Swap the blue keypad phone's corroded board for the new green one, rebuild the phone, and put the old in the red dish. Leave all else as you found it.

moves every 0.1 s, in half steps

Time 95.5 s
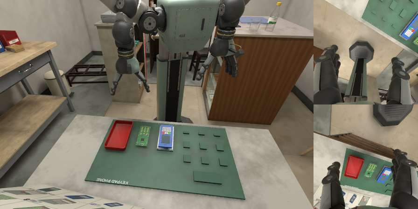C538 R472597401499600501595500530126t500425645i523574647m500574647r477574647e426495452 L561580403500600500405500470126t500576645i523426647m500426647r477426647e613489458

R502498502 L502498502
B503499496
B512497485
B524494471
B535490459
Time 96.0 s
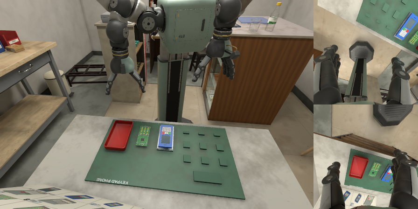C538 R466596399499600501597500524126t500425645i523574647m500574647r477574647e424495452 L555579396500600500403500476126t500576645i523426647m500426647r477426647e610489449

B543487450
B548486443
B549485440
B548485441
B544487446
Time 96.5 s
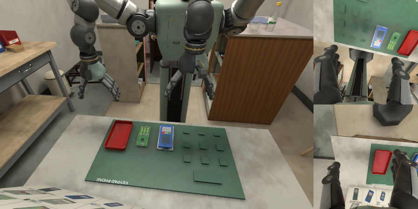C538 R439597390500600501600500503126t500425645i523574647m500574647r477574647e410495452 L526580367500600501400500497126t500576645i523426647m500426647r477426647e592489410

B536490456
B527492467
B514496482
hold
R505494509
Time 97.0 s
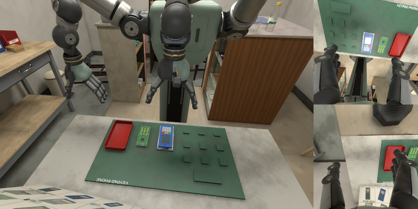C538 R429597389500600501600500495126t500425645i523574647m500574647r477574647e404495453 L513580359500600501400500506126t500576645i523426647m500426647r477426647e581488392

hold
hold
L499504496
hold
hold
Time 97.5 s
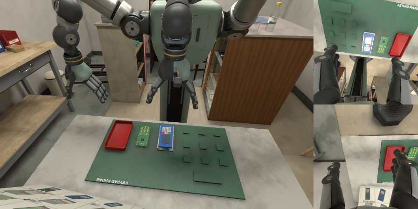C538 R429597388500600501600500495126t500425645i523574647m500574647r477574647e404495453 L513580359500600501400500506126t500576645i523426647m500426647r477426647e581489392

hold
L503498504
R502498502
R498500502
R496498501498500498500
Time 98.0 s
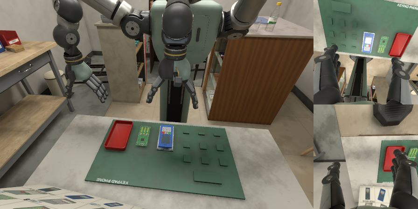C538 R429597389500600501600500495126t500425645i523574647m500574647r477574647e404495453 L513580359500600501400500506126t500576645i523426647m500426647r477426647e581489392

R494496503
R491498507498500498500
R489498509497498496500
R487498508497498494500
R487500508497498494500
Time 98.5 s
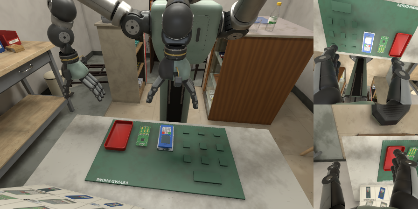C538 R426597390505600498600495496126t500425645i523574647m500574647r477574647e401498458 L513580359500600501400500506126t500576645i523426647m500426647r477426647e581489392

R487502508495498493500e489514525
R487502508495498491500e488518529
R489504511493496489500e486526530 L504498503
R491508509493494489500e482534530
R493510507493492489500e480538526
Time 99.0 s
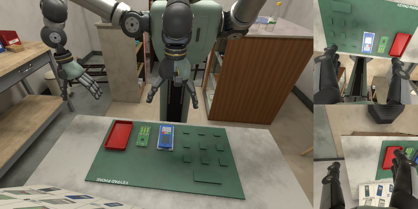C538 R422599392515599493599485501126t500425645i523574647m500574647r477574647e397505467 L513580360500600501400500506126t500576645i523426647m500426647r477426647e581489392

R497514508494490487500e481542524
R501514506492490487500e481546524
R508516503490488487500e481550520
R514520500490484485500e482552512
R519522496490482485500e481560508
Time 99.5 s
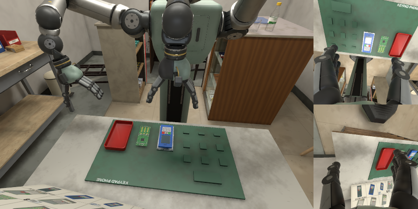C538 R424604392530595488595472515126t500425645i523574647m500574647r477574647e393517473 L513580359500600501400500506126t500576645i523426647m500426647r477426647e581489392

R525522493488480484500e484562502
R530522490488478484500e484560498
R536522489488476484500e487558488
R542520485486472486500e490556481
R547516482485470488500e491554473
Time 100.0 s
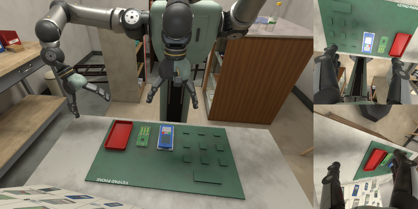C538 R433610388546587486584462540126t500425645i523574647m500574647r477574647e389533472 L513580359500600501400500506126t500576645i523426647m500426647r477426647e581489392

R551516478485470488500e493556465
R551514478485468490500e495546461
R553510477483466492500e498538455
R555508479483466492500
R553504477483464494500
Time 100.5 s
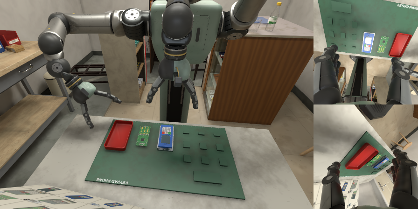C538 R447613381558581490563463569126t500425645i523574647m500574647r477574647e388544462 L513580359500600501400500506126t500576645i523426647m500426647r477426647e581489392

R551502480484464498500e503524448
R547500480484464500500e505514446
R543496479484466500500e507500446 Le496502499
R541496481484466502500e509496449
R535494482483466504500e507488448
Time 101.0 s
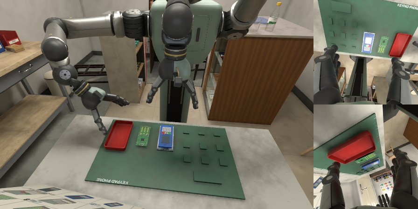C538 R459613376560580498536475590126t500425645i523574647m500574647r477574647e389547448 L513580359500600501400500506126t500576645i523426647m500426647r477426647e581489392

R528494488485468506500e508484453
R522492487487470506500e510480455
R518492488487470508500e516474456
R512490487487474508500e513476463
R509490489489476509500e513474465
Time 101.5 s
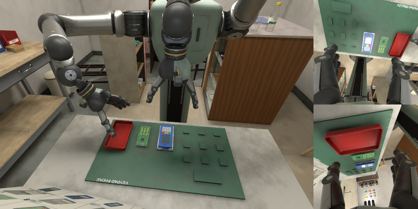C538 R463612372555584504511489599126t500425645i523574647m500574647r477574647e392541437 L513580359500600501400500506126t500576645i523426647m500426647r477426647e581488392

R505492491491478509500e514472468
R501490490491480509500e512472473
R499490492491480509500e513472476
R497490494493484509500e513470479
R495490493493486509500e510476483
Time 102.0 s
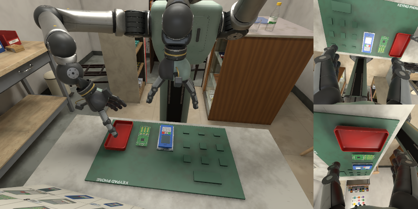C538 R462610369547588506493497600126t500425645i523574647m500574647r477574647e395533431 L513580359500600501400500506126t500576645i523426647m500426647r477426647e581489392

R495490493493488507500e510480485
R496492497495490505500e510482487
R496494497497492506500e508484489
R498494498497494504500
R500494500
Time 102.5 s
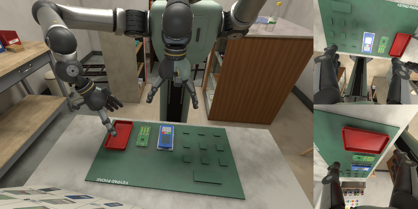C538 R461609367543590507485500599126t500425645i523574647m500574647r477574647e397529429 L514580359500600501400500506126t500576645i523426647m500426647r477426647e581489392

R500496502500500502500
R500498502500500502500
hold
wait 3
R503496504
R505496505
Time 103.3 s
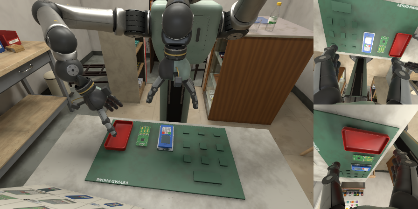C538 R460608368542591507485500599126t500425645i523574647m500574647r477574647e397529429 L513580359500600501400500506126t500576645i523426647m500426647r477426647e581489392

hold
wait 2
Ri500502499r500502499
Ri500509496r500509496
Ri500514493r500514493
R502498502i500522487r500519489
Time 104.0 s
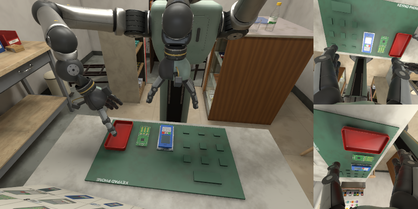C538 R461608368542591507485500599126t500425645i523584642m500574647r477584642e397529429 L513580359500600501400500506126t500576645i523426647m500426647r477426647e581489392

Rr500515491
Ri500513491r500513491
Ri500508493r500509493
Ri500505496r500507494
hold
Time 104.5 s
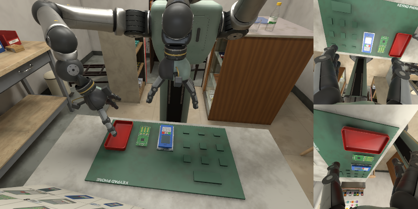C538 R461608368542591507485500599126t500424645i523602629m500574647r477601630e397529429 L513580359500600501400500506126t500576645i523426647m500426647r477426647e581489392

R511498508 L504506503t500497500i500503500m500503500r500503500
R532500520 L505524505t500493500i500507500m500507500r500507500
R554502535 L509544505500502500500t500490500i500509500m500509500r500509500
R572502548e503500494 L511560506498504498500t500490500i500510500m500510500r500510500
R585502556e508492489 L513570508498504498500t500491500i500510500m500510500r500510500
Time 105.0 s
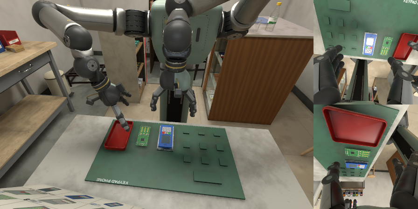C538 R473609376541591506485500599126t500424645i523603629m500574647r477602629e397529428 L515591360501600500400501507109t500565645i523438647m500438647r477438647e582493389

R589502558 L513578510500504498500t500492500i500511500m500511500r500511500
R593504559 L513582508t500494500i500511500m500511500r500511500
R591504558 L509582507498504500500t500494500i500511500m500511500r500511500
R590512552 L501580506t500493500i500511500m500511500r500511500
R590528536 L487574508498502500500t500492499i500511500m500511500r500511500
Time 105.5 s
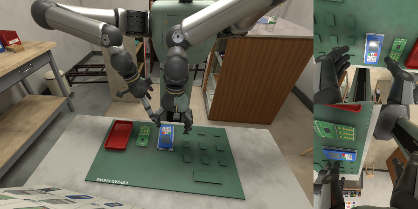C538 R497612390541591506485500599126t500424645i523603629m500574647r477602629e402527420 L516613362502600500401502510083t500555646i523454647m500454647r477454647e580504382

R579542516e550506428 L477564507498502498500t500491499i500511500m500511500r500511500
R557546497e546512440 L473548507t500491500i500505500m500505500r500505500
R534538490 L477530505t500490500i500505500m500505500r500505500
R515518496 Lt500490500i500504500m500504500r500504500
L499500504t500490500
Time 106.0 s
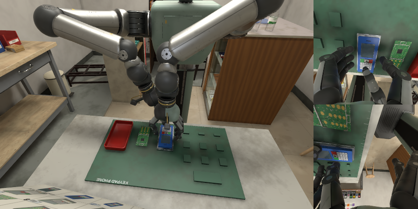C538 R508621389542591507485500599126t500424645i523603629m500574647r477603629e411530406 L511622362503600500401503511061t500542645i523464647m500464647r477464647e572512380

Lt500496499i500504499m500504499r500504499
Lt500500499i500501500m500501500r500501500
Lt500498500
Lt500494500i500502500m500502500r500502500
R502500500 L504498503t500487498i500506499m500506499r500506499
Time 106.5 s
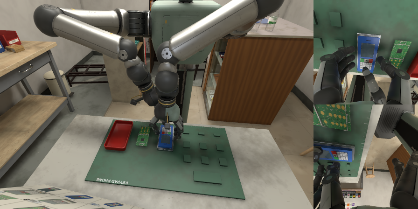C538 R508621389542591507485500599126t500424645i523603629m500574647r477603629e411530406 L511622362503600499401503511053t500537645i523466647m500466647r477466647e572511380

R502498500 Lt500499500i500499500m500499500r500499500
hold
hold
hold
R500518502500502500500 L500510500
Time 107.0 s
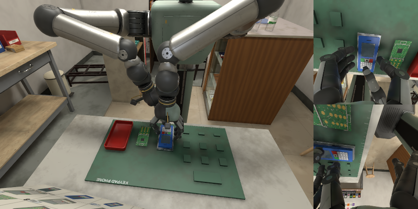C538 R508621389542591506485500599126t500424645i523603629m500574647r477603629e411530406 L511622363503600499401503511054t500536645i523465647m500465647r477465647e572511380

R498534502500504500500 L498520500500502502500
R498530502 L498522500
R499520504 L498516498
R501518510498500500500 L500512502
R498524516 L502508502
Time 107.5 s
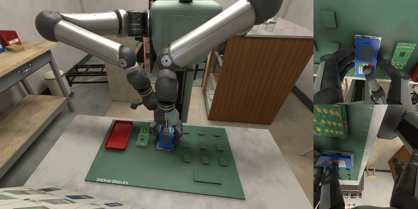C538 R507627390543590504487502599126t500420643i523603629m500574647r477603629e410534406 L510627362502600499401502512054t500537645i523465647m500465647r477465647e571515379

R498530516 L502508500
R496532514t500507503 L502510500502500500500
R497528510t500511505
Rt500515507
Rt500518508 L502502498
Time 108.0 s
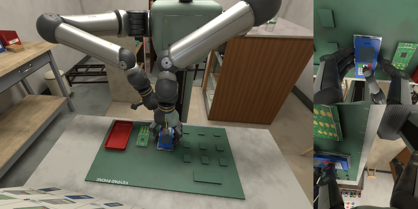C538 R507629392544590499486508599126t500414639i523603629m500574647r477603629e409537407 L510629362502600500401502512055t500537645i523465647m500465647r477465647e571516379

Rt500520509
Rt500522510 L502502500t500499500
Rt500523510
Rt500525510 Li500501500m500501500r500501500
R497522508t500526510 L502498500
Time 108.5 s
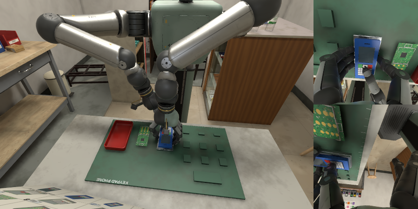C538 R507629391544590498486509599126t500417641i523603629m500574647r477603629e409537408 L510629362502600500401502512055t500537645i523464647m500464647r477464647e571516379

R497528508t500527510 L502494500
Rt500529510 L502494500t500498501
Rt500530510
Rt500531510 Lt500499500
Rt500532510 Lt500500499
Rt500533510
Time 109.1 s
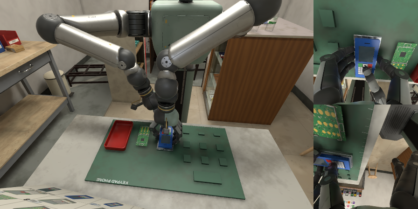C538 R508629390544590496487511599126t500419642i523603629m500574647r477603629e408537408 L510628362502600500401502512054t500537645i523465647m500465647r477465647e571516379

Rt500534510
Rt500535510
Rt500536510 L502500500
hold
Rt500536509
Lt500500501
Li500501500m500501500r500501500
Li500504500m500504500r500504500
Li500505500m500505500r500505500
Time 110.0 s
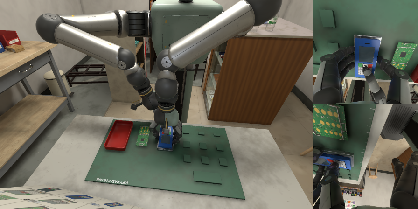C538 R508629390544590495487511599126t500422644i523603629m500574647r477602629e408537408 L510628362502600500401502512052t500537645i523467647m500467647r477467647e571516379

Li500505500m500505500r500505500
Lt500497500i500501500m500501500r500501500
Rt500534509 Lt500486497i500505499m500505499r500505499
Lt500476494i500510498m500510498r500510498
Rt500533509 Lt500473492i500513497m500513497r500513497
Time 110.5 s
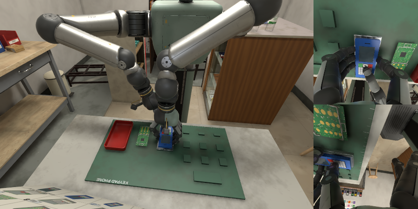C538 R508629390544590496487511599126t500421644i523603629m500574647r477603629e408537408 L510628362502600500401502512048t500534645i523468647m500468647r477468647e571516379

Li500514497m500514497r500514497
Lt500474492i500516496m500516496r500516496
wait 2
L502496500
L502494500
L502494500
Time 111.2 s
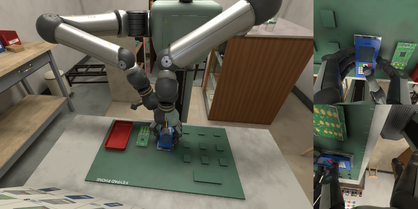C538 R507629390544590496487511599126t500421644i523603629m500574647r477603629e408537408 L510627362502600500401502512047t500534645i523469646m500469646r477469646e571515379

L502496500
hold
L500496500
hold
L502496500
